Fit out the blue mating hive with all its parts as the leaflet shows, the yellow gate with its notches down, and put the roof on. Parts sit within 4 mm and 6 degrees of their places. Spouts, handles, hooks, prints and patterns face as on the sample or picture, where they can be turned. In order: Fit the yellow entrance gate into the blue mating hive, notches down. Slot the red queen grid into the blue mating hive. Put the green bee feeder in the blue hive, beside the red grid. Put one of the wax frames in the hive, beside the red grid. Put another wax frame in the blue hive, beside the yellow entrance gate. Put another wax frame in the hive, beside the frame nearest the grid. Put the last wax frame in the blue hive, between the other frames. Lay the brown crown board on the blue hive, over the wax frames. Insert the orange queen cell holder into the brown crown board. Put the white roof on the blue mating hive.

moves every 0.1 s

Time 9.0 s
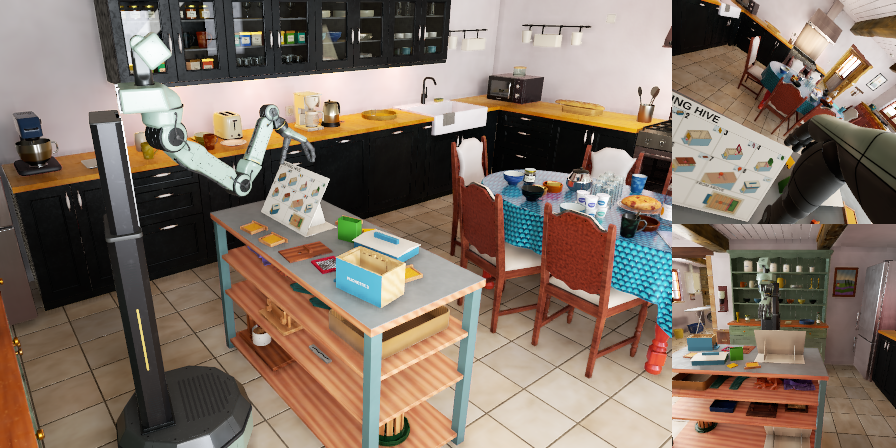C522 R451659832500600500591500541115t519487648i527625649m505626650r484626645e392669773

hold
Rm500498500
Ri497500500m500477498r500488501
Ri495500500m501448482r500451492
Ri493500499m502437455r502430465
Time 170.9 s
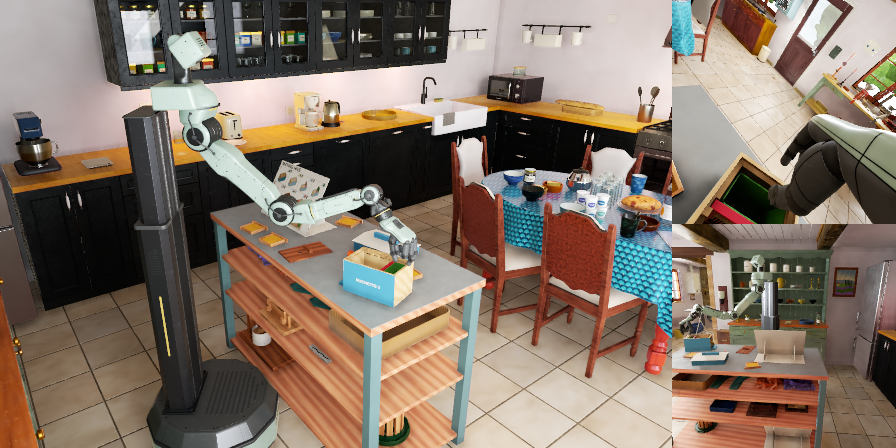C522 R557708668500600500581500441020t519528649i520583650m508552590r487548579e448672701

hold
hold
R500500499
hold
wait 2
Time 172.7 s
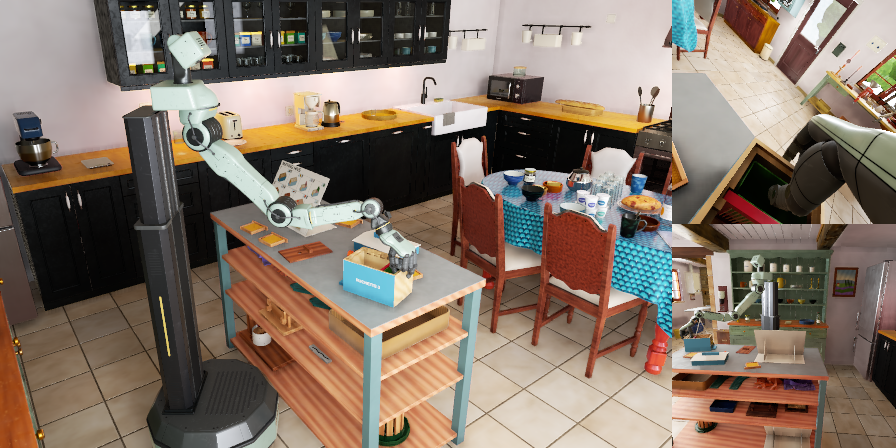C522 R557721669500600500581500442020t519528649i520583650m508552590r487548579e447674702

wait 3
R500500500t500504500i500496500
Rt500508500i501492500
Rt500510500
Rt500505500i501494500
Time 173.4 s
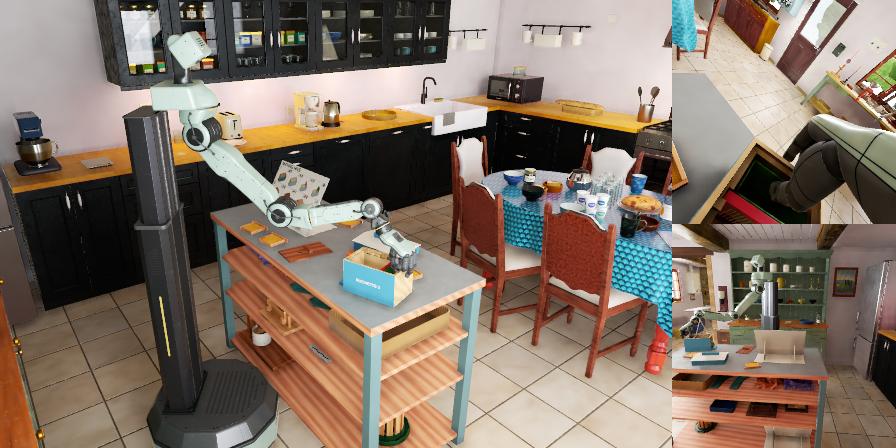C522 R557721669500600500581500442010t519535649i521577650m508552590r487548579e447674702

Rt500504500i500495500
Rt500502499i500497499
Rt501506498i501493498m500500498r500500498
Rt501510497i502489497m500499496r500500496
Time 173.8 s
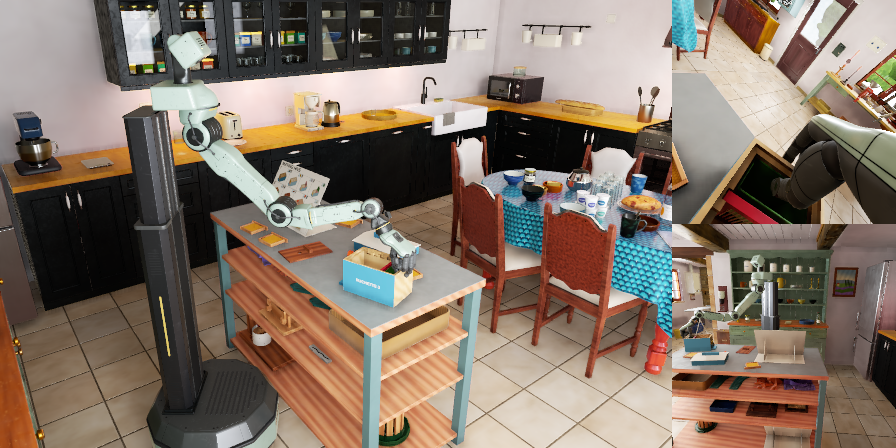C522 R557721668500600500581500442004t520539648i521573650m508552589r487548579e447674701

Rt501512497i502487496
Rt501512497m500500496r500500496
Rt501513497i502487496m500500496r500500497
Rm500500496r500500497
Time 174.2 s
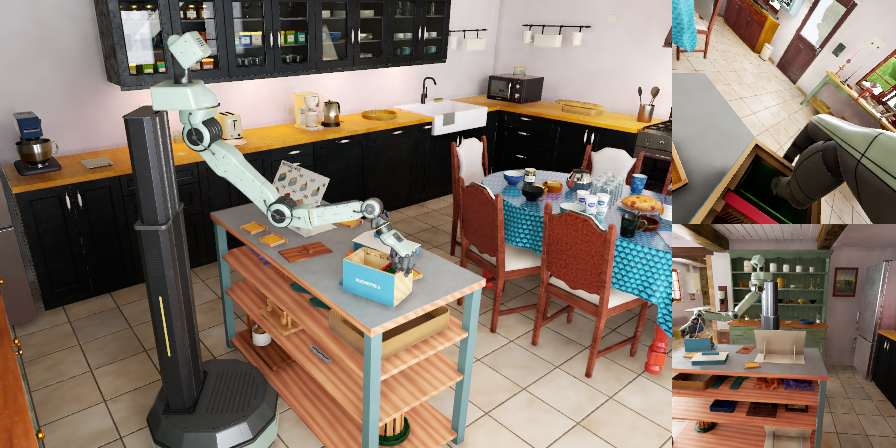C522 R557721669500600500581500442002t520540648i521572650m508552584r487549574e447674702

Rt501512496i502488496m500500496r500501497
Rt499500500i500500501m500500503r500500507
Rr500499507
Rt499496501i499504500r500500506
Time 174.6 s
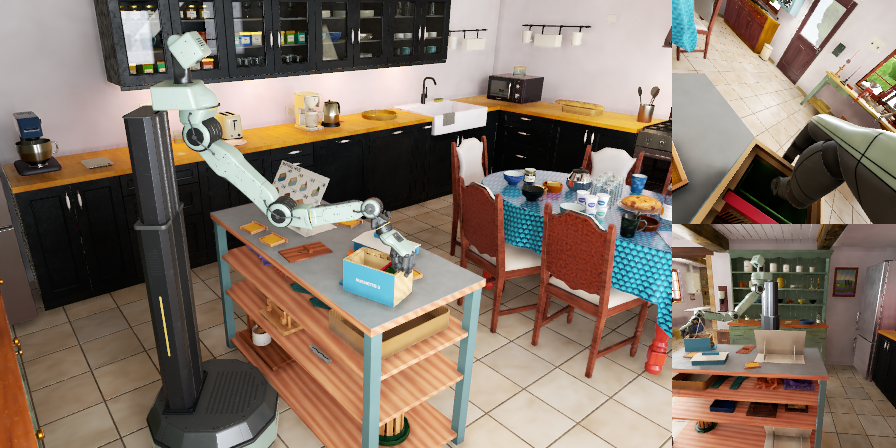C522 R557721669500600500581500442004t519539649i521573651m508551585r487548578e447674702

Rt500492500i499508499m500500503
Rt500489500i498511499m500500503
Rt500494500i499507500
Ri500502500m500501502
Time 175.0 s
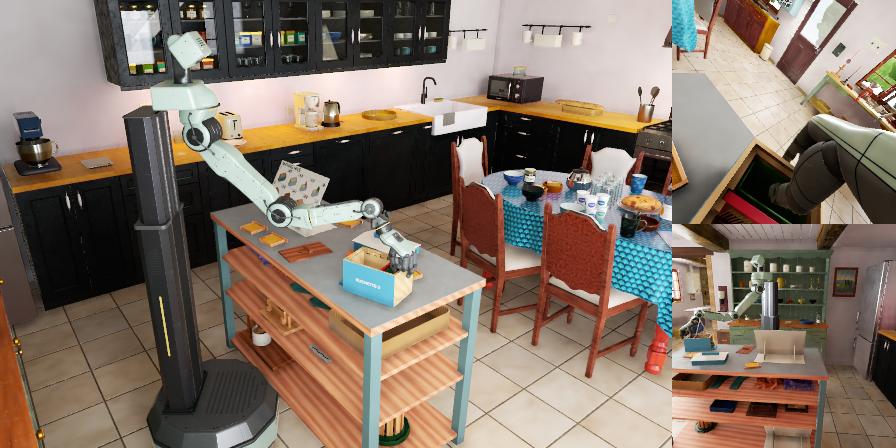C522 R557721669500600500581500442018t519530649i520583650m508552588r487549579e447674702

Ri500499500
R500493500
R500480500
R500472500
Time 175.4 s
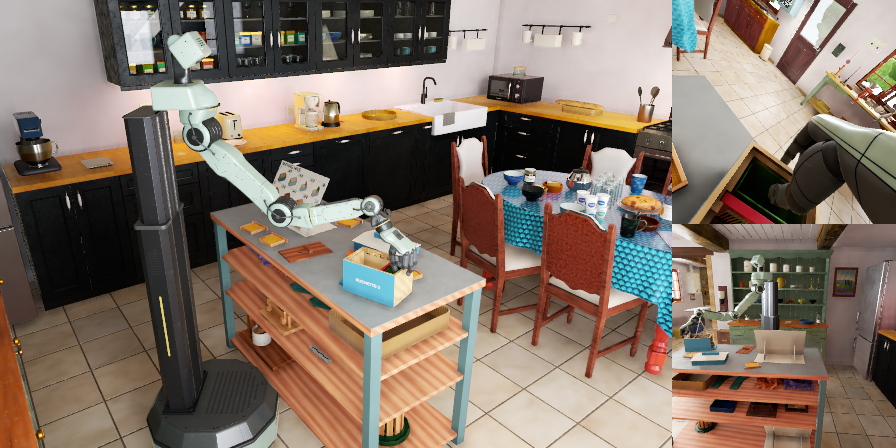C522 R557717669500600500581500442018t519530649i520582650m508552589r487549579e447673701

R499473500
R499481500
R500491500
hold
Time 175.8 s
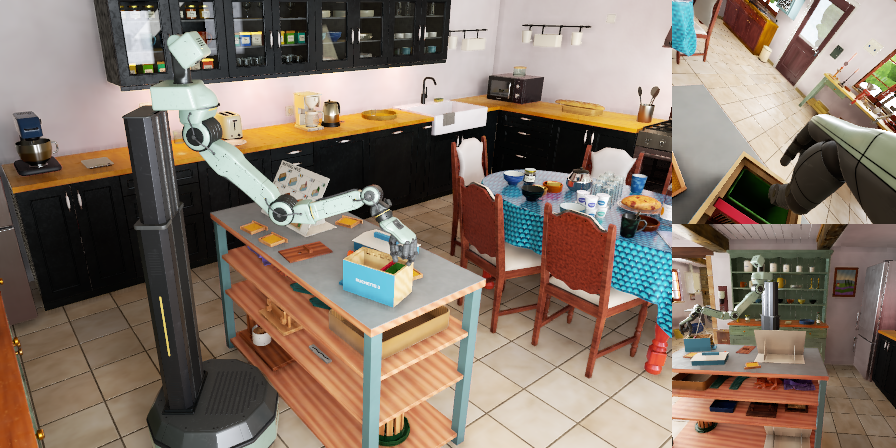C522 R557708669500600500581500442018t519530649i520582650m508552589r487549579e448672701

hold
hold
hold
R501493503499499500500t501497500i500503500
R503487508498497501500t500494500i499506500
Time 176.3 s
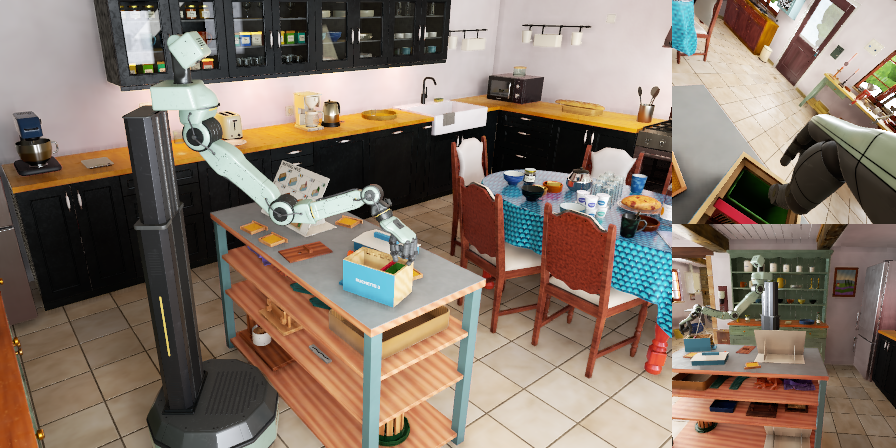C522 R557707669500600499582500442019t519529649i520583650m508552589r487549579e449671701

R507488523495492502500t500491500i499509500
R510493538492487503500t500490500i500510500
R511501549489481503500t500489500i500511500
R511507554488477503500t500489500i500511500
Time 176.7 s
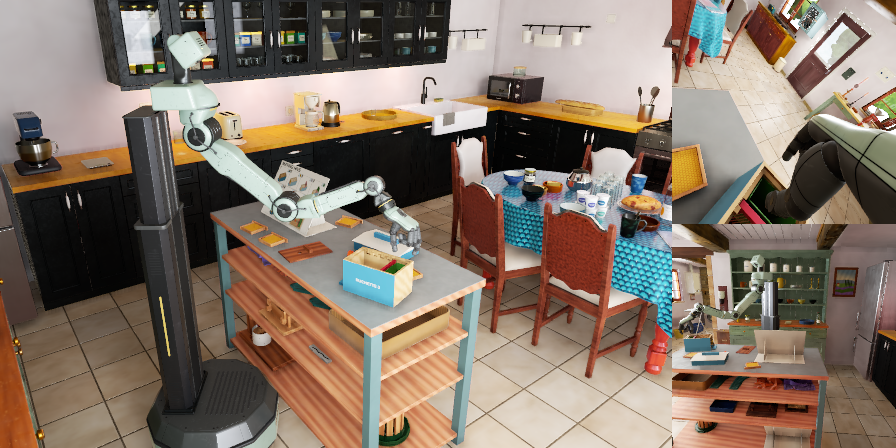C522 R561704683497599487591497459037t519518649i520595650m508553589r487549579e451671709

R508513553488475503500t500489500i500511500
R505516549489474503500t500489500i500510500
R503522545489474503500t500489500i500510500
R503526542489474502500t500489500i500510500
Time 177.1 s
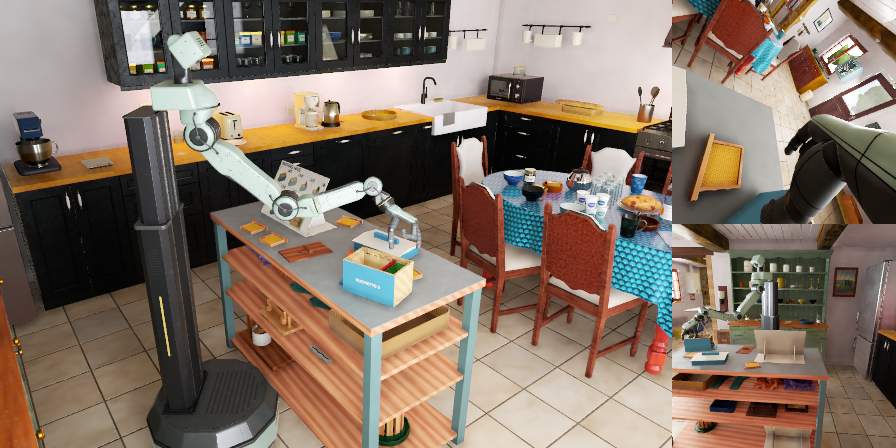C522 R564711705501595468600498498058t519504649i519609650m508553589r487549579e449674718

R502530536490474500500t500489499i500511499
R501533530491475499500t500490499i500510499
R500533521493478499500
R499531514494481498500
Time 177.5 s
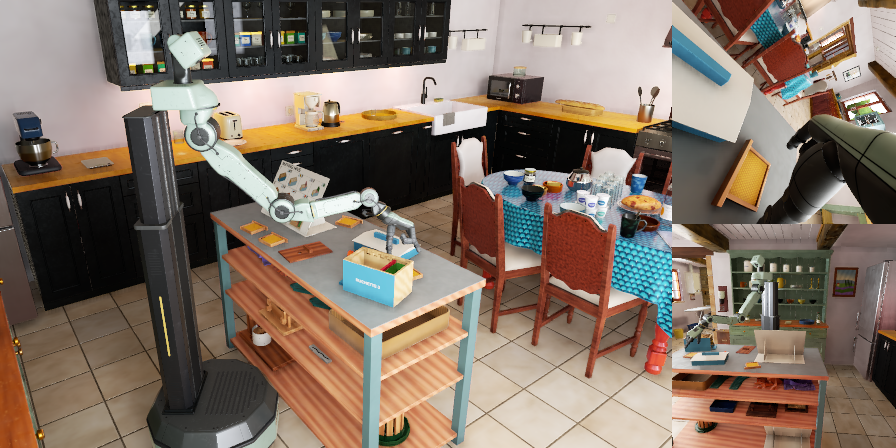C522 R565725718515589457593501536078t519490648i519623649m508553589r487549579e444678722

R500527508496486498500
R500523503498492498500t501500500
R500515500499496499500
R500508499
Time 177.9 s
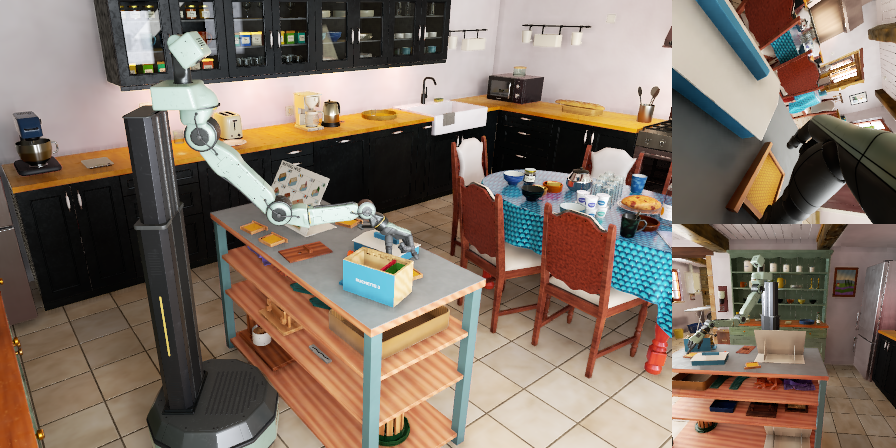C522 R565735721524587456587501549079t519490648i519623649m508553589r487549579e441680722

R501503500
R500501500
hold
hold
hold
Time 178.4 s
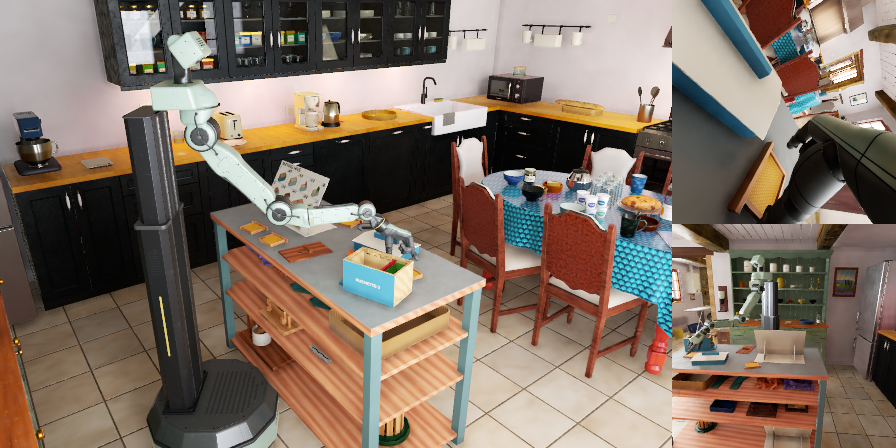C522 R565735721524587456587501549079t520490648i519623649m508553589r487549579e442680722

R501507498
R502514497
R502517497
R502516497
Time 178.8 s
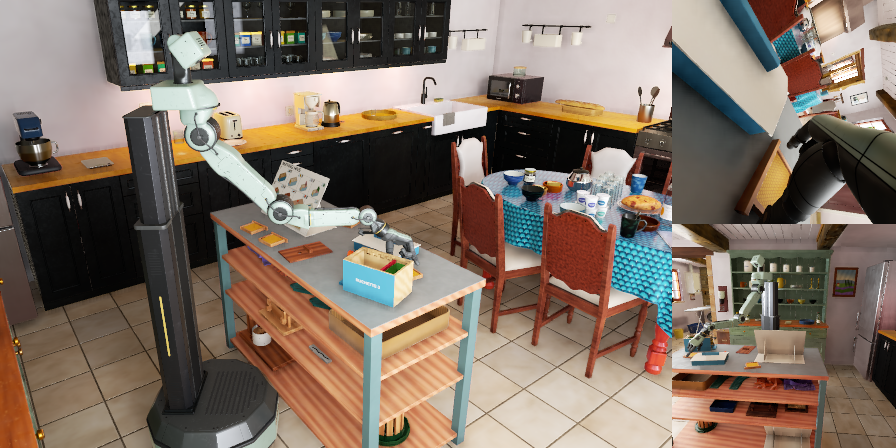C522 R566741719524587456587501549079t520490648i519623649m508553589r487549579e443679722

R501514497
R501510497
R501505498
hold
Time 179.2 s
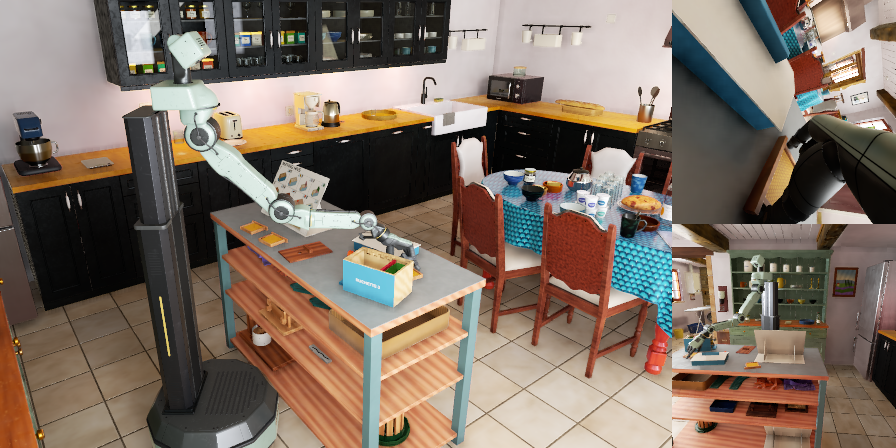C522 R567745718524587456587501549079t520490648i519623649m508553589r487549579e444678721

hold
Rt500504501i500496501
Rt500507501i500492501
Rt500506500
Rt500504500i500495500
Rt500503500i500496500
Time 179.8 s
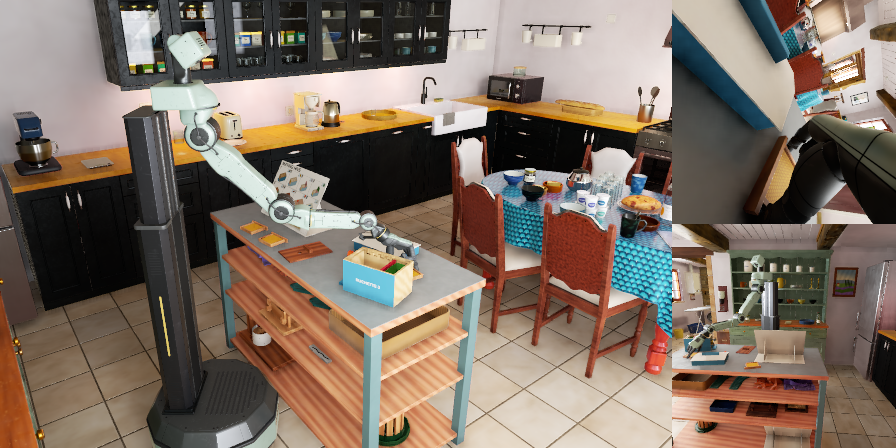C522 R567745718524587456587501549067t520497649i519614650m508553589r487549579e444678721

Rt500504500i500496500
Rt500504500i500496500
Ri500496501
Rt500513501i501486501m500500497r500500497
Rt500524501i501476501m500499496
Rt501527501i502474500r500500496
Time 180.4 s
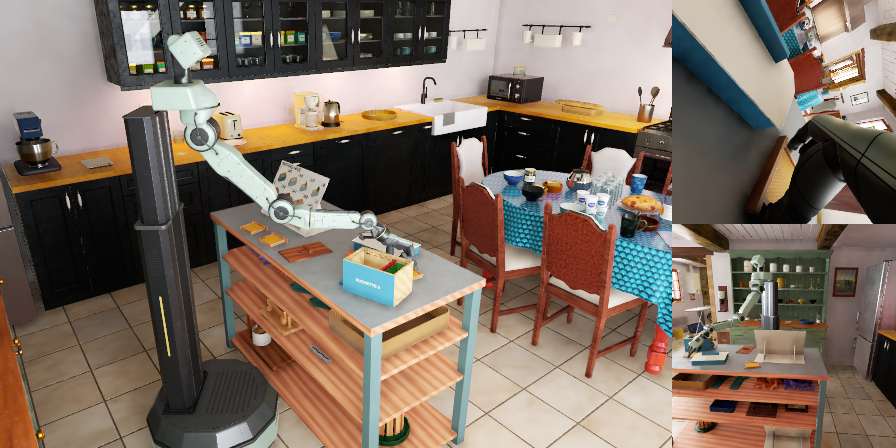C522 R567745718524587456587501549061t520500649i519610650m508552586r487549577e444678721

Rt501528500i502473499m500500496r500500497
Rm500500496r500500497
Rm500500496r500500497
Rm500500496r500501497
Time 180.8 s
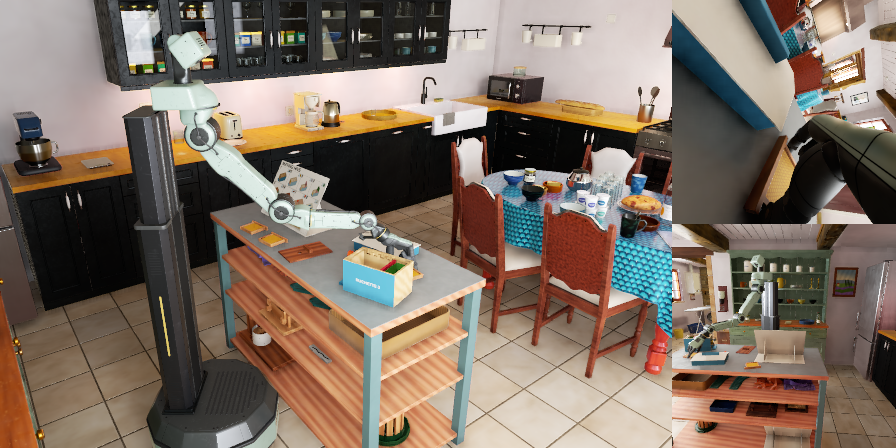C522 R567745718524587456587501549061t520501649i520610650m508552581r487549573e444678721

R499499500
R499493501m500500496r500501497
R498484502502500500500
R493473507506503501500m500501498r500501497
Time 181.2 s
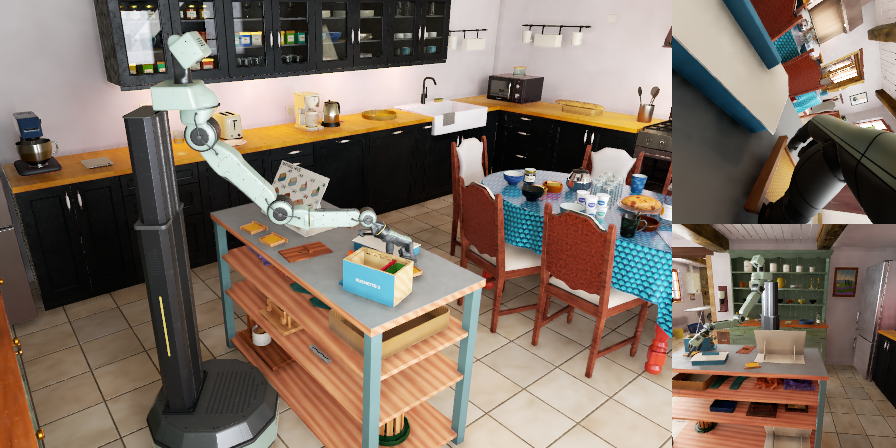C522 R566740719523588458587500549061t520501649i520610650m508552577r487550569e443679721

R485465512510506503500
R478461516514507505500m500502499r500501498
R473460518518508505500
R469460516522507506500
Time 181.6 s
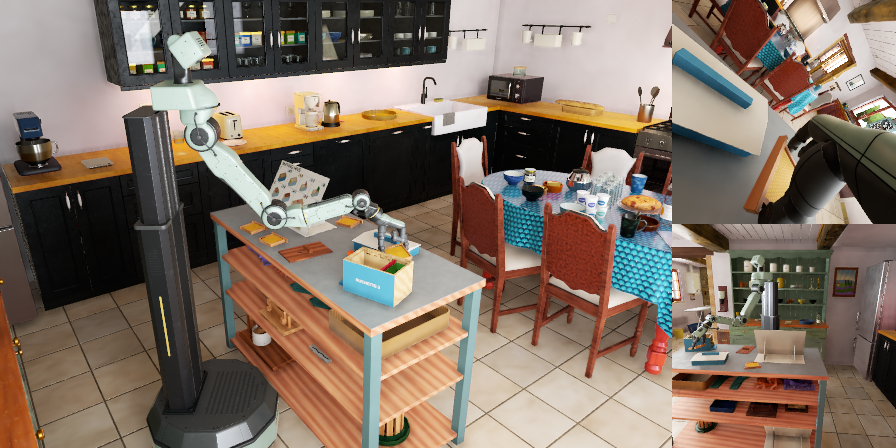C522 R555723728515596478592495539062t520501649i520610650m508554576r487551567e437684721

R465460512526505507500
R462463506529503507500
R459470500529501508500
R456479497529500508500
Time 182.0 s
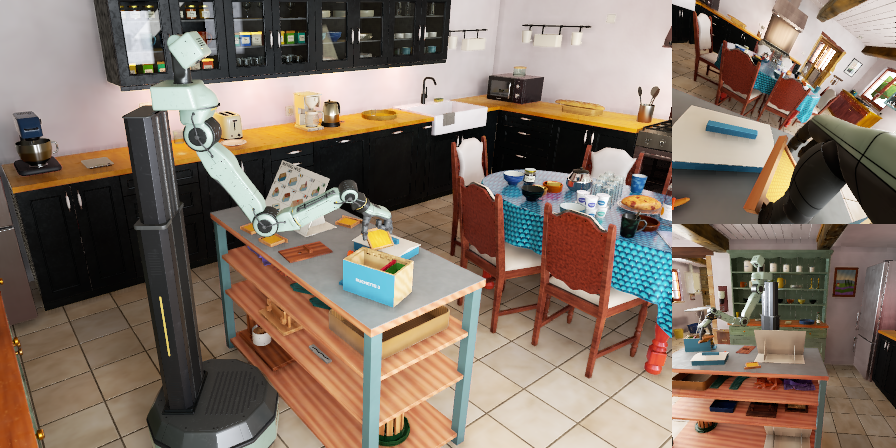C522 R537708731505598519594489532062t520501649i520610650m508554576r487551567e430689714

R453488497529501508500
R448500499529502510500
R444511502529502511500
R445523502527501512500
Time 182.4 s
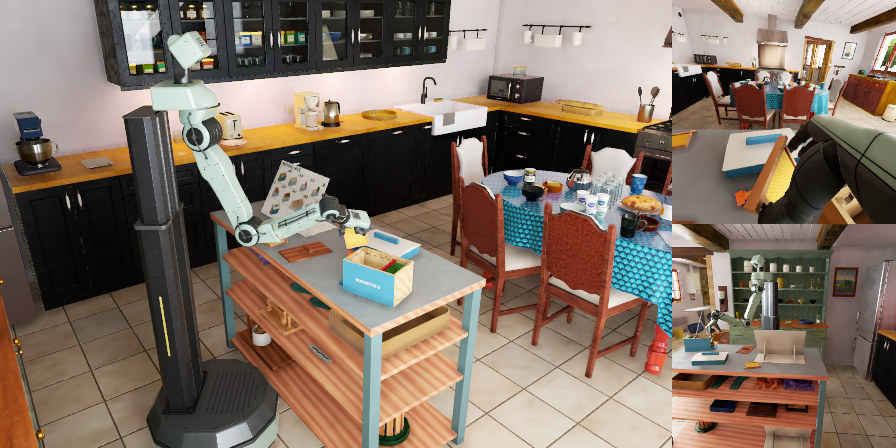C522 R513709733493581558596490525062t520501649i520610650m508554576r487551567e414697709

R450533501526499512500
R458537499523497511500
R467537497518496510500
R477533498513496508500
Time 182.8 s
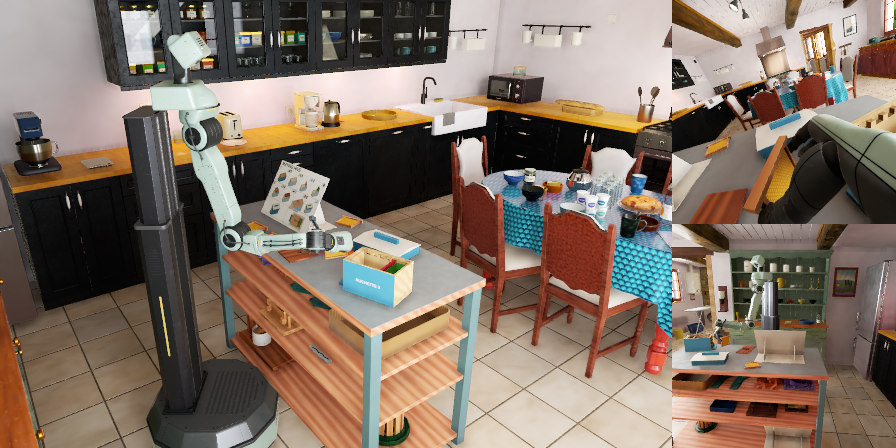C522 R496724733480558579596497527062t520501649i520610650m508554576r487551567e400701708

R486527499509497506500
R492519499504498504500
R497511499
R499505500500500500500
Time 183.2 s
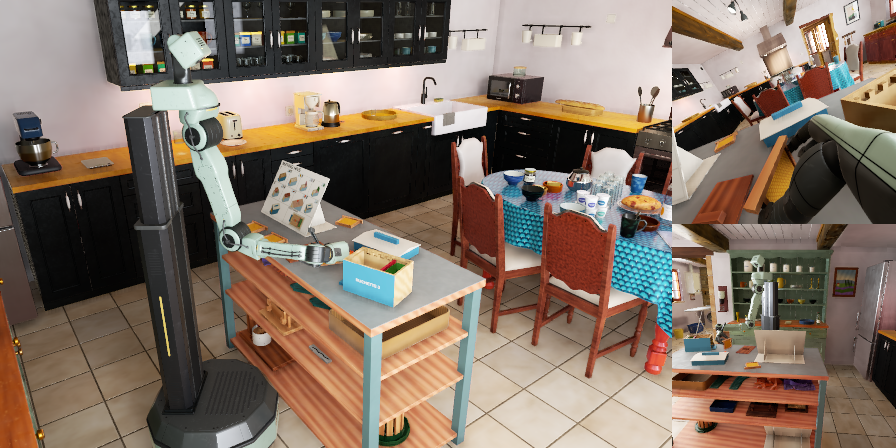C522 R492731733475551582596500529062t520501649i520610650m508554576r487551567e399701708

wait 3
R500500500
hold
hold
R500504500
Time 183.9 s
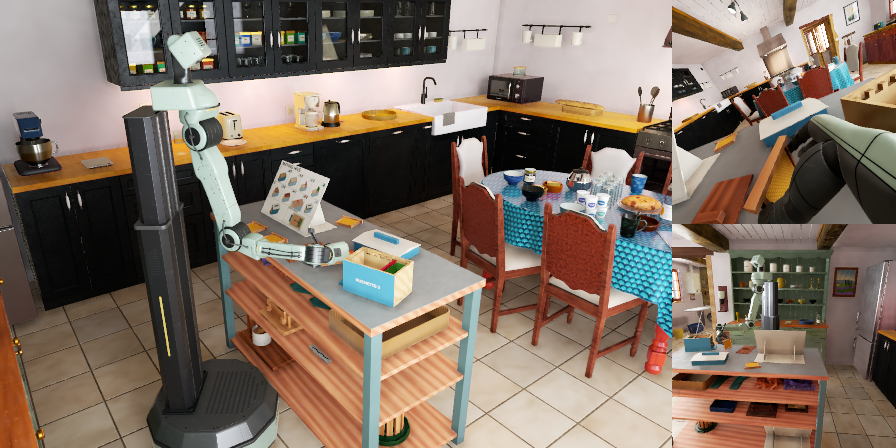C522 R492731733476552582596500529062t520501649i520610650m508554576r487551567e399701708

R500508499
R500507499501500501500
R500505500
hold
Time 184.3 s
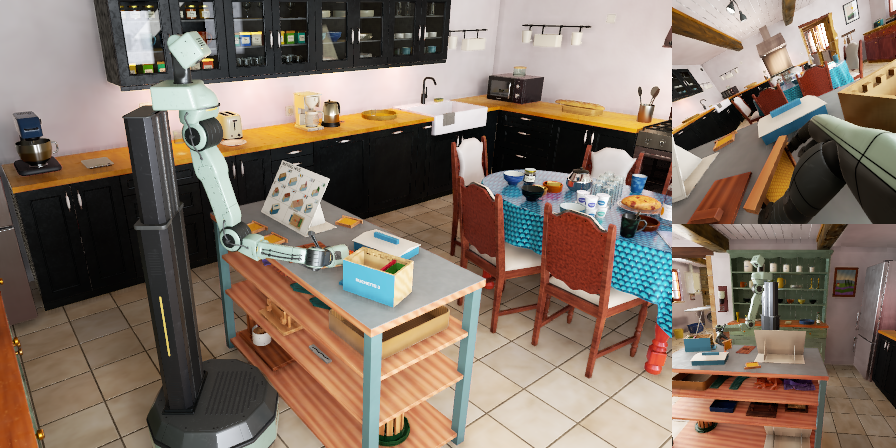C522 R492734733475551583596500529062t520501649i520610650m508554576r487551567e399701708

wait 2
Rt500514501i501487501
Rt500499500i500499500
Ri500501500
hold
